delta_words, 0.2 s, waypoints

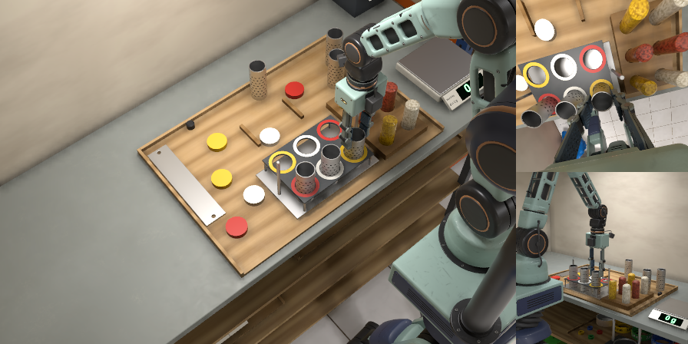R 167 1157 880, 1 100 -1, 79 0 61, 42. Base. Camera 1286, -4 83 56, 100 5 0

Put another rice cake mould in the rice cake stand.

R right 0 tipaway 0 open 14 B500500500
